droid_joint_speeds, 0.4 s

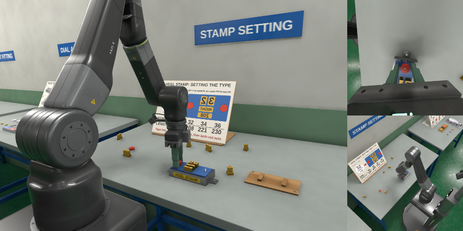R joints -3 40 111 1 28 -103, 430 -45 44, 0 1 -100, 96 27 0, 34. Torso joints 518. Base. Camera -179 -455 392, 80 55 -24, 55 -83 -5

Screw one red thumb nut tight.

[-0.01, 0.00, 0.01, -0.03, -0.01, -1.88, 0.69, 0.000, 0.000, 0.000, 0.000]
